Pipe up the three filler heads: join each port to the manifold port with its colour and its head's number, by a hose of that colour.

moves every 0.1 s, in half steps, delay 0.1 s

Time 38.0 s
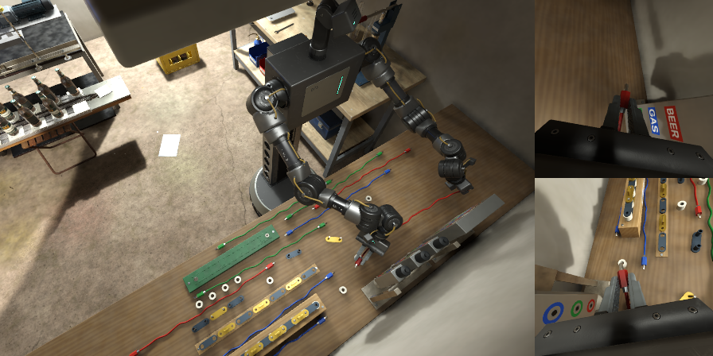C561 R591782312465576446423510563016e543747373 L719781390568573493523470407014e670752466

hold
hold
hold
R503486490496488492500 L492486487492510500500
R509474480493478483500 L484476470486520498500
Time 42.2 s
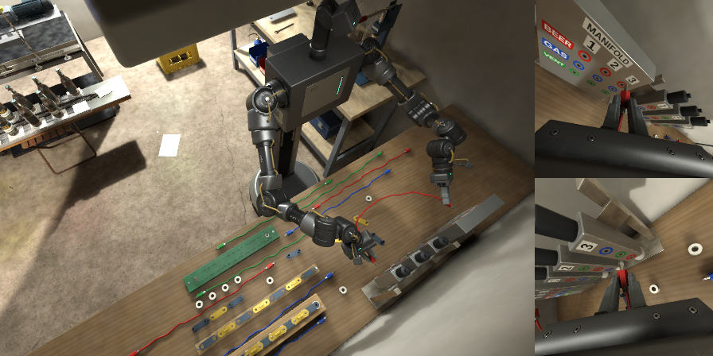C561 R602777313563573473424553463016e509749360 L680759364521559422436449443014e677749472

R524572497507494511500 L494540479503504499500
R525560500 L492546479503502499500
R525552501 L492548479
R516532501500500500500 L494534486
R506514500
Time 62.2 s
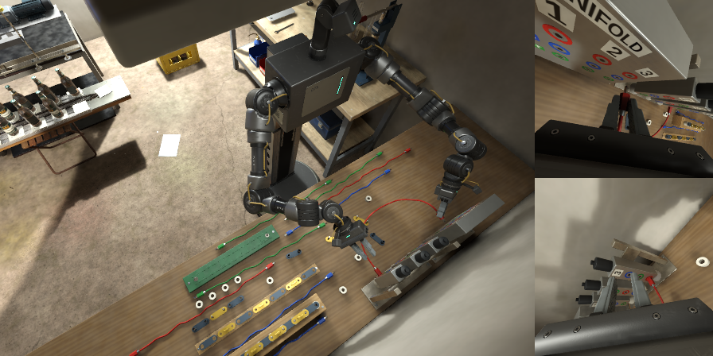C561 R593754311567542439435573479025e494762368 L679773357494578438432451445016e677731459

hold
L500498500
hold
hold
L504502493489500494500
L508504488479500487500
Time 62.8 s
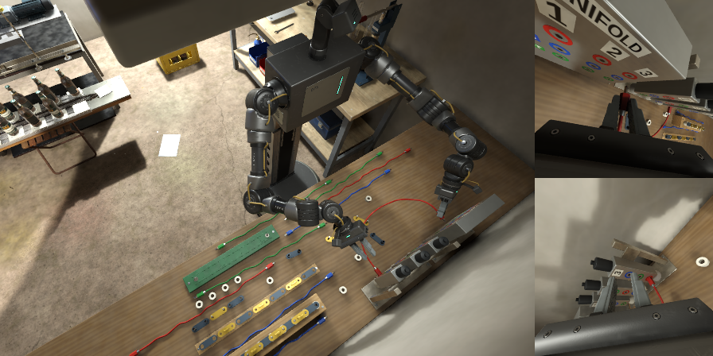C561 R593754311567542439435573479025e494762368 L679772357494578438432451445016e677730459

L511506487474500483500
L510502488475500486500
L509502490482500490500
L507502490
L506500489
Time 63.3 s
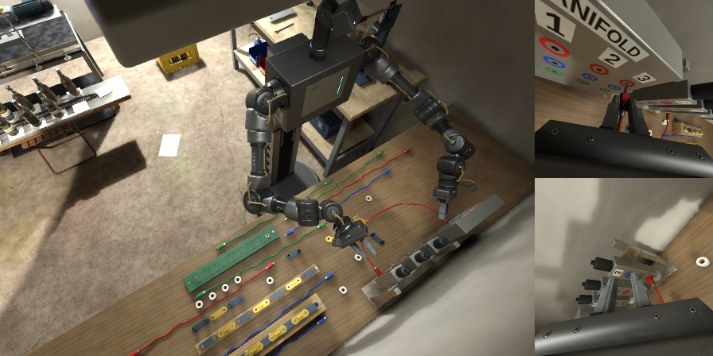C561 R593754311567542439435573479025e494762368 L681773354502567426427450453016e679739466

L506500487
L509500486498498499500
L511500485
L509498486
hold
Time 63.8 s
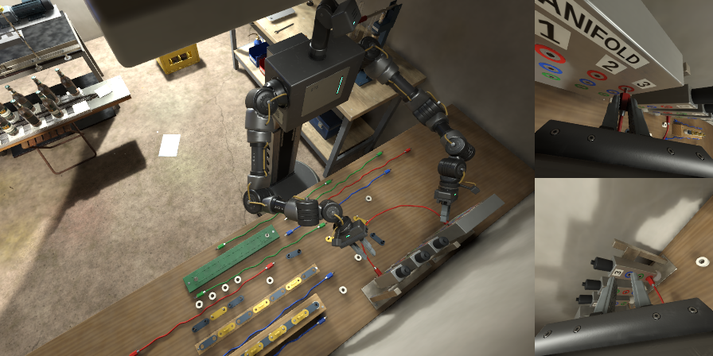C561 R593754311567542439435573478025e494762368 L682774352502566425427450454016e678739465

hold
hold
hold
hold
hold
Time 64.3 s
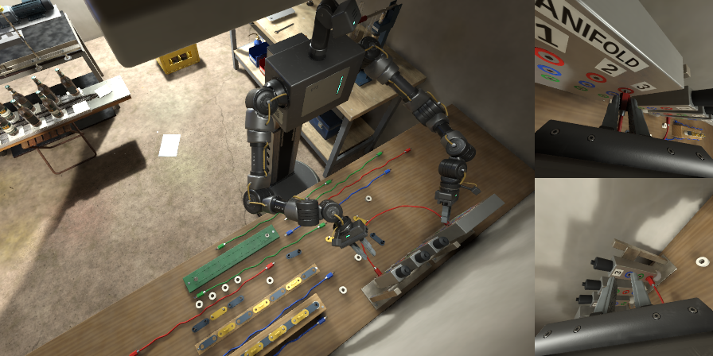C561 R593754311567542439435573478025e494762368 L683774351502566425427450453016e677738464

hold
L511498485
L519500474496498499500
L526500464495496496500
L532502458493492496500
L532502458
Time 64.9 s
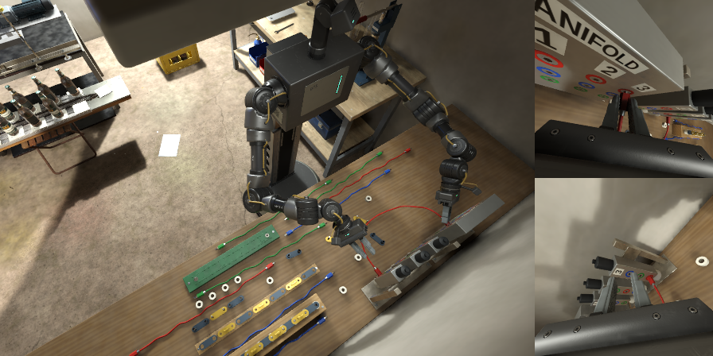C561 R592753312567542439435573478025e494762368 L683774350502567425427450454016e677737462

L527500467
L520500477494494498500e504496501
L512498487496496499500
L503498497498498499500
L497498503499500502500
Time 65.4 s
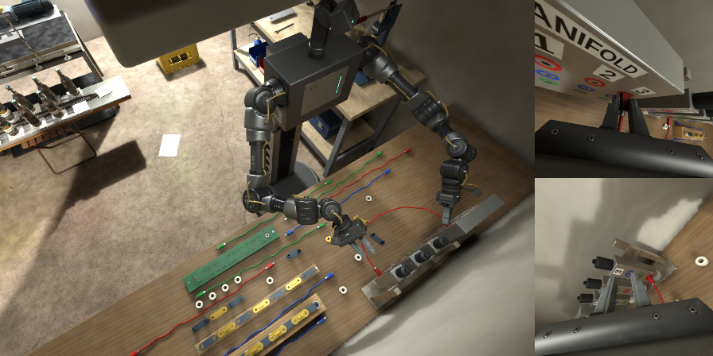C561 R592753311567542439435573478025e494762368 L684774349502567425427450453016e677736462

L497498503
L497498503
R499498502 L499498504500500500500
hold
hold
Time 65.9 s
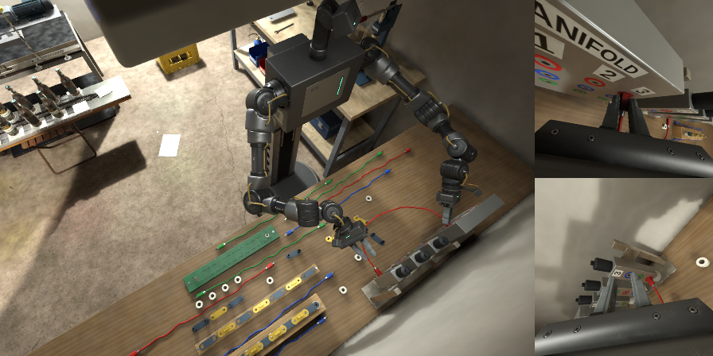C561 R593754310567542439435573479025e494762368 L684774349502566425427450453016e678737463

L498498506500500500510
L498498506500500500509
hold
L499498502
R498500499 L495492509
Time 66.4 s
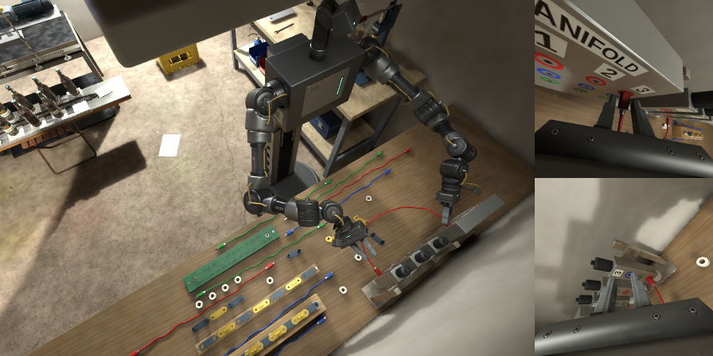C561 R593754311567542439435573479025e494762368 L683774350502566425427450453026e678737463

L493480529
L493460550498498499500
L497440564494496500500
L500434561485492500500
L500438546475486499500
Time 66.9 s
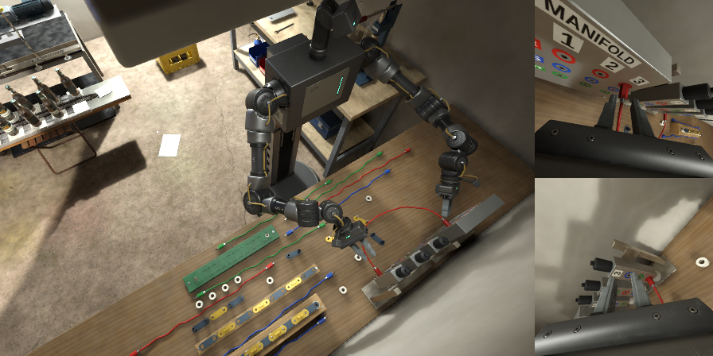C561 R593754310567542439435573479025e494762368 L682767358503565424428449453025e682737470

L497452535471480499500
L499458529468474502500
L504466528472472508500
L507476530477468514500
L511484526483468515500
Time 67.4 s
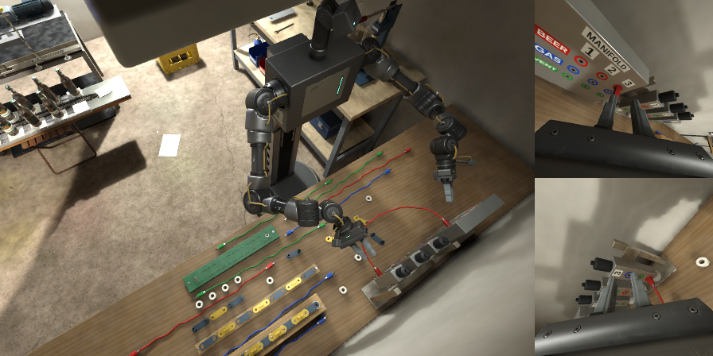C561 R593754310567542439435573479025e494762368 L682756367516548414436439454025e685745485

L513492525486468517500e495520522
L511496518491476514500
L507498511495488509500
L501500503499496504500
hold
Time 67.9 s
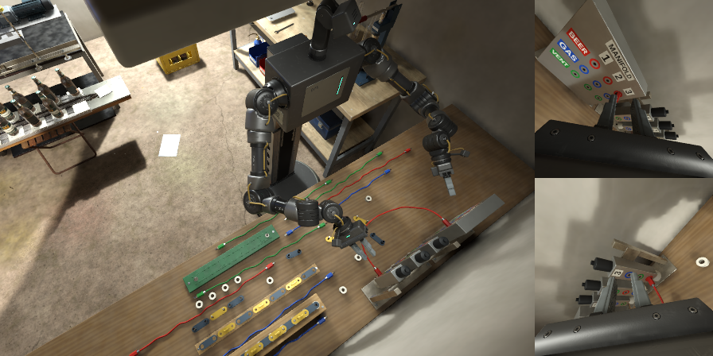C561 R593754310567542439435573479025e494762368 L685754372529542414454428449025e684749489

hold
hold
hold
R500496500e497490497 L500496500
R500484500e497480497 L500484500e500484500
R500466500e499464497 L500466500e500468500
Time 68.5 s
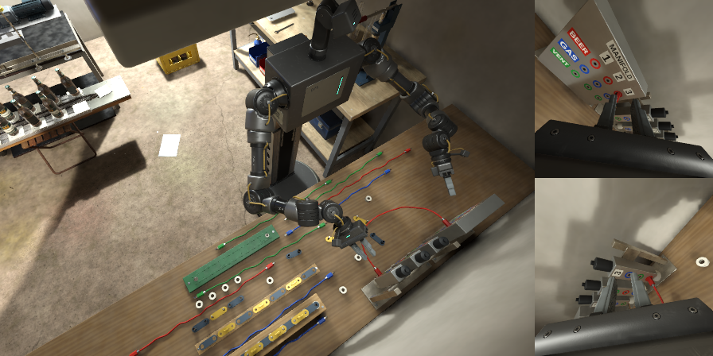C561 R593754311567542439435573479025e494762367 L685753372529543414454427449025e683749489

R499450502e503452497 L499448502e501454498
R499440502e506446495 L499438502e501446496
R499442502e506446495 L499442502e501448496
R500450500e503452499 L500452500e500452500
R500454500e500452500 L500454500e500452500
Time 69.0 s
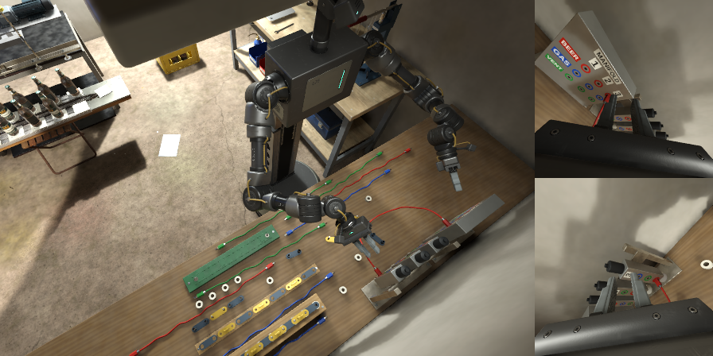C561 R593743311567542439435573479025e494751367 L685742372529542414454427449025e684740489

R500454500e500452500 L500454500e499452502
R500458500e499454502 L500456500e499454502
R498468499e496462505 L500468500e498464506
hold
R499498502
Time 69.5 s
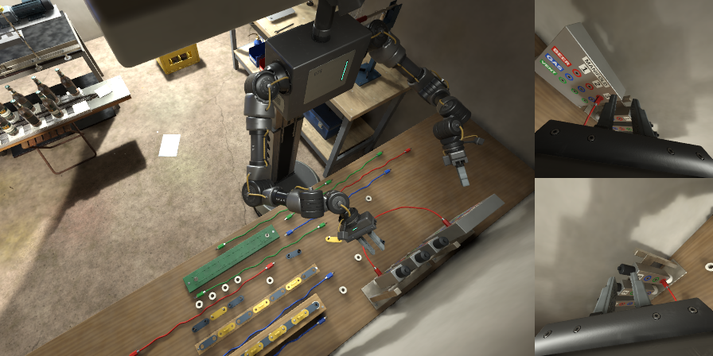C561 R593733310567542439435573479025e494741367 L685732372529542414454427449025e684729489

hold
hold
hold
hold
B500500498
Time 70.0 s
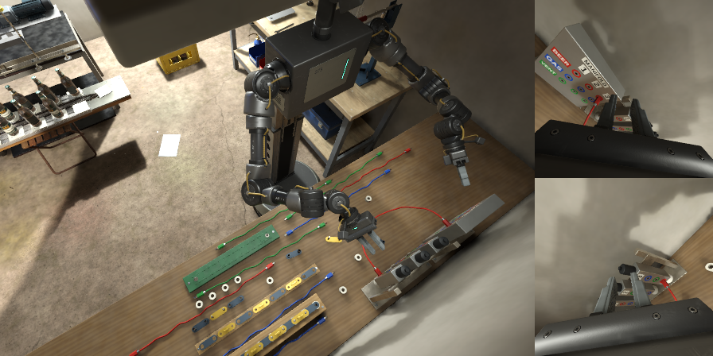C561 R593733310567542439435573479025e493740367 L685732371529543414454428449025e683728489

B500500493
B499500485
B498500477
R496500499 L496500499 B498500470
R494498498 B498500464
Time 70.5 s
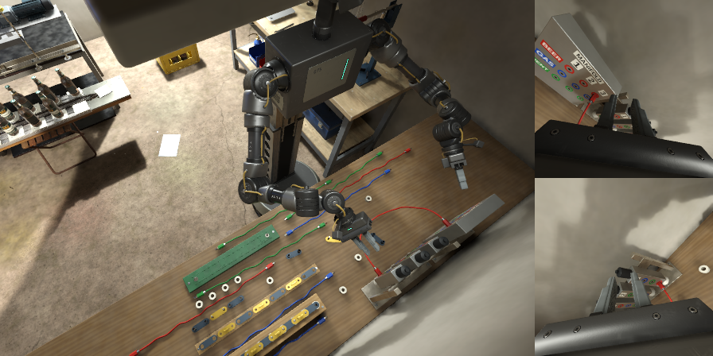C561 R587733309565542437434573481025e489740369 L681732367526543413452427450025e683728484

R494498498500502500500 L496500499 B497500458
B497500452
L498498499 B497500446
L498498499 B496500440
B496500435
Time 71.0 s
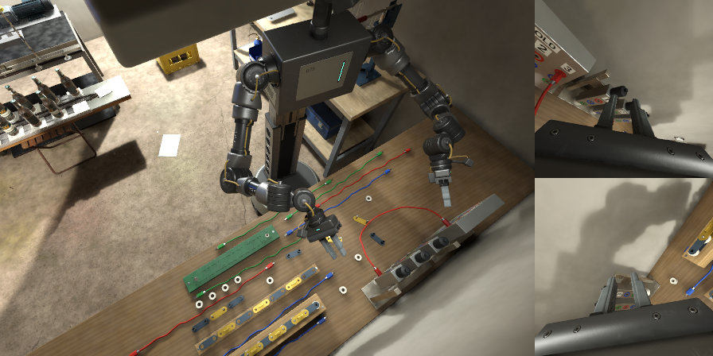C561 R557732305554542427432573492025e470740380 L659732348512543410445427458025e679728463

R496500501 B496500431
L497498501 B495500426
B494500422
L497498501 B495500418
R499498504 B495500415
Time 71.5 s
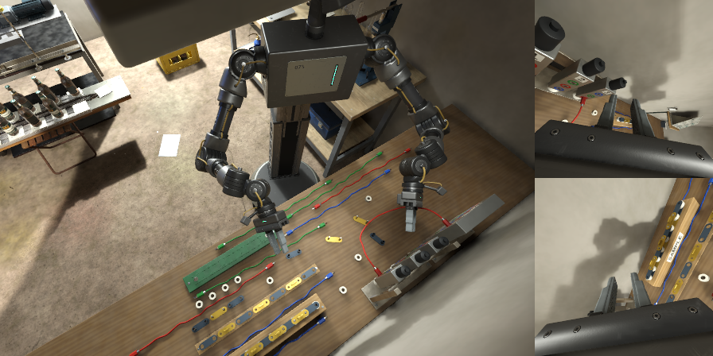C561 R508733309534542416432573509025e443740403 L618732325490543410437427473025e667728432

B495500413
B494500412
B494500411
B494500410
B494500408
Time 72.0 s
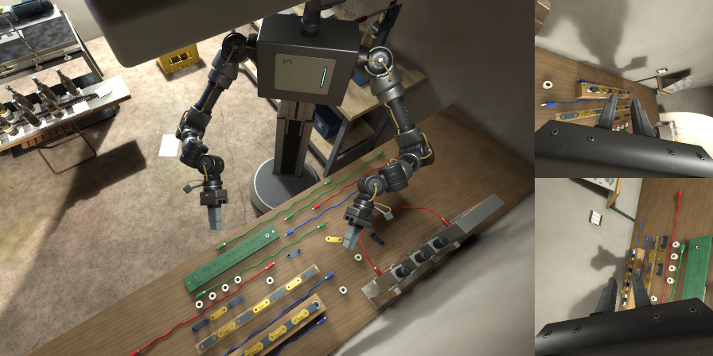C561 R453733330507542410438573529025e419740440 L562732312463543417431428493025e641728399

R499498502 B494501408
L500500500500502500500 B494500409
B494500411
B495500414
B495500415
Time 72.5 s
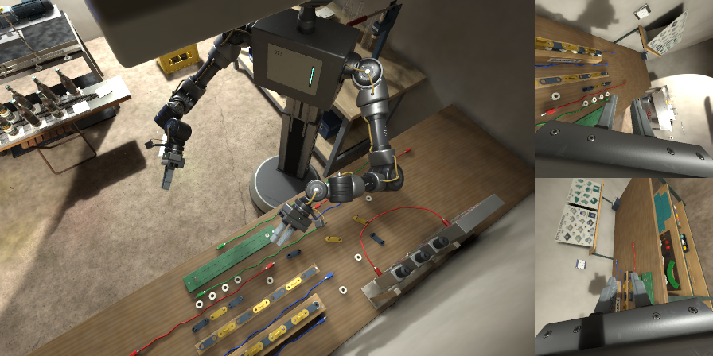C561 R405733369478542412450573547025e408740483 L503732317438543434433428516025e606728374

B495500418
B494500423
B495500426
R503498499 B495500431
B496500435
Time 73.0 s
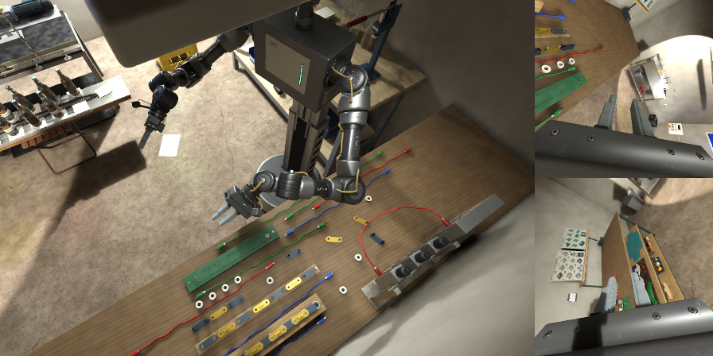C561 R375733414454542422466573559025e410740523 L454732337422543454440428534025e569728363

L503500499 B496500442
B497500447
B497500453
R503500499 B497500460
L503500499 B497500467
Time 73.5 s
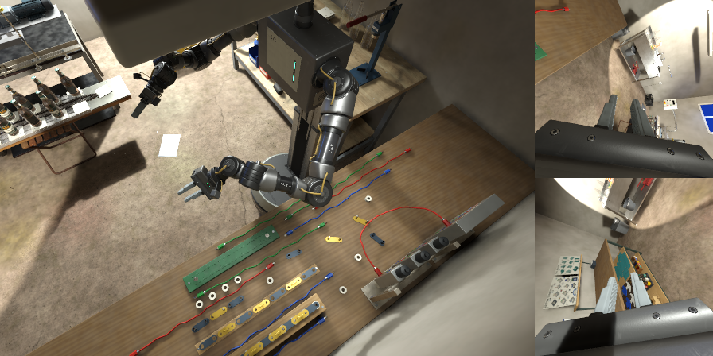C561 R362732451439542433478573565025e418740550 L424732359414543471448428546025e541728361

R503500497 B498500473
L505500497500498500500 B499500480
B499500487
R499500496 L501500496 B499500494
B506500498
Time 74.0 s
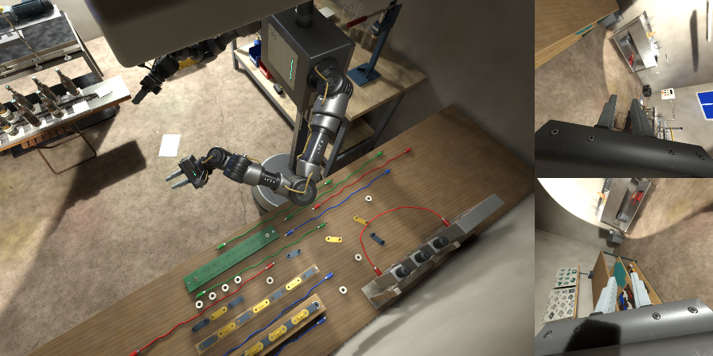C561 R359733467434542438484573567025e423740562 L412732371412543478452428550025e530728363

B519500500
B534500501
B547500503
B556500503
B561500503
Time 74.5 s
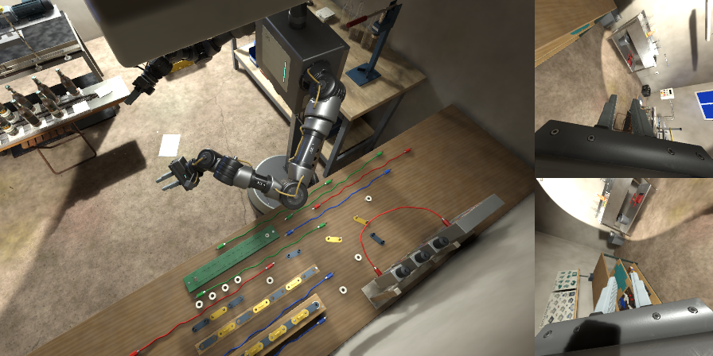C561 R349732463433542439484573567025e413740557 L402731366412542478453427550025e518728357

B559500502
R506496502500498500500 B551500502
B539500501
B525500500
B510500501
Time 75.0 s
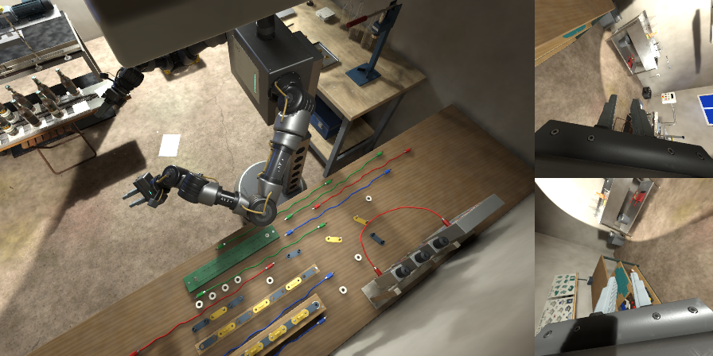C561 R323733448434543438484573567025e389740543 L377733352412543478452428550025e495728344

B502500504
B500500510
B501500517
B502500526
R494504494 L497504495 B503501534
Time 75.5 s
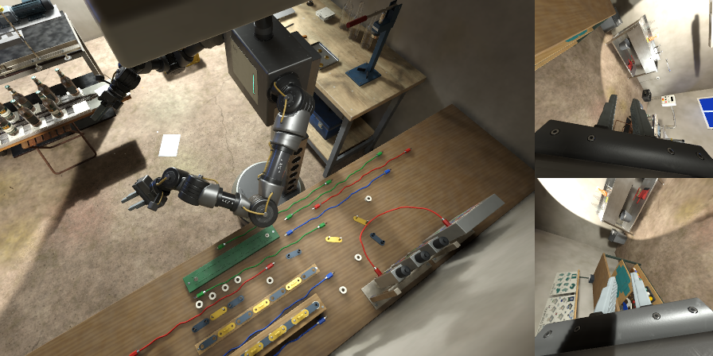C561 R324732442436542436482573566025e385740538 L380732348413542475451428549025e497728342

R497502495 B504501541
R503498497 L505500497 B504501548
L506498500 B504501555
R504498499 B504501562
L503500499 B505501567
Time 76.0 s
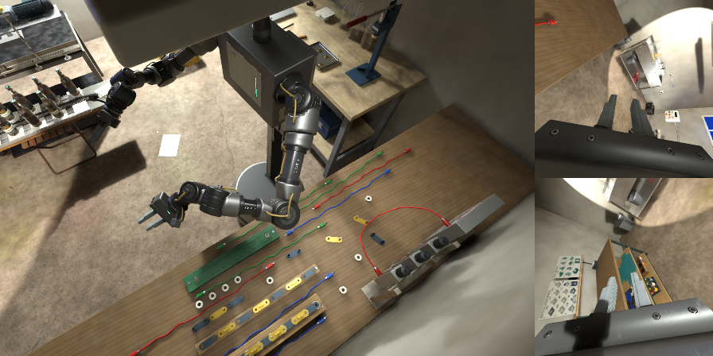C561 R330732413446542427472573563025e376740518 L401732328418543462444428540025e517728341

R501500496 B506501571
B506501575
B506501579
B506501582
B507501586
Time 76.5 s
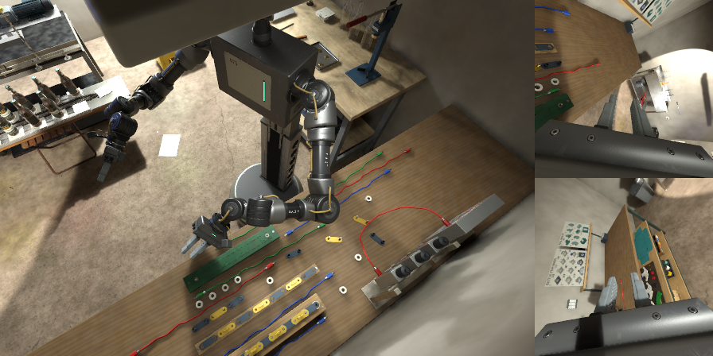C561 R352733368467543416457573554025e370740482 L442733304430543443436428525025e551728347

R502500501 L502498501 B507501588
B507501589
B507501589
L501498503 B507501590
B506501588
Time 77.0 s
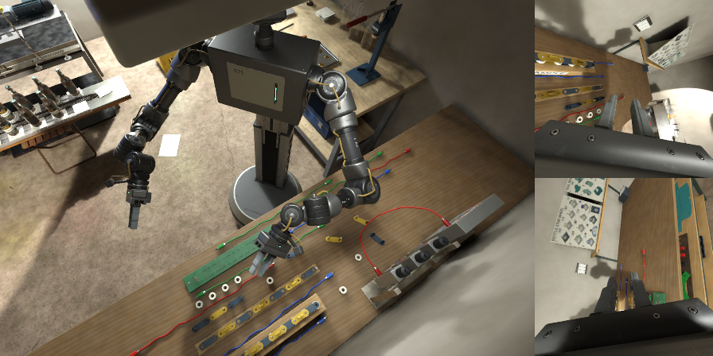C561 R393733324494543410443573538025e375740437 L498732291451543424431428504025e589728365

B506501586
B506501586
B506501582
B506501579
B506501574
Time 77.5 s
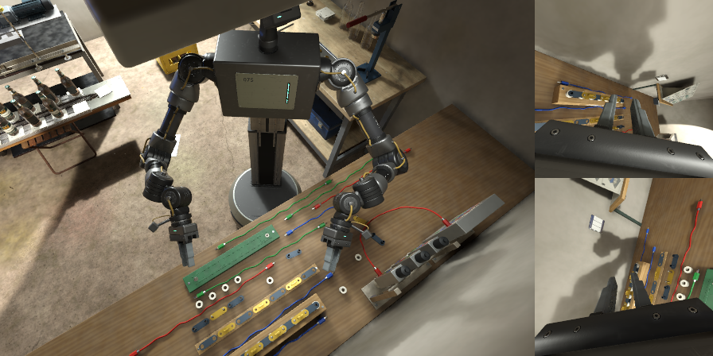C561 R445733295522542412434573519025e394740397 L555732296477543413433428482025e619728394

B506501571
B505501565
R497498501 L498500499 B504501560
B503501554
B503501547
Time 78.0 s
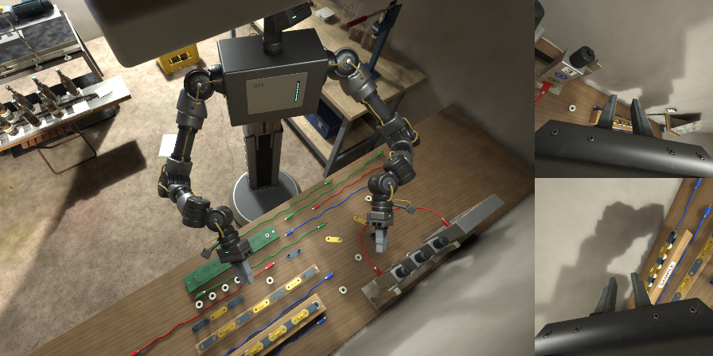C561 R491733284543543420431573502025e416740370 L598732311499543410440428467025e636728422

L497498501 B503501541
R497500501 L498498499 B503501534
B502501527
R496500499 L496500499 B501501518
B500501511
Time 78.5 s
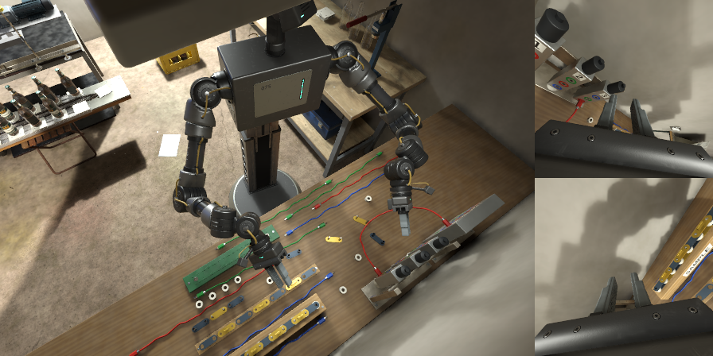C561 R517733283553542427432573492025e431740358 L620732324511543410445427459025e642728440

R494498500 L494498500
hold
hold
hold
hold
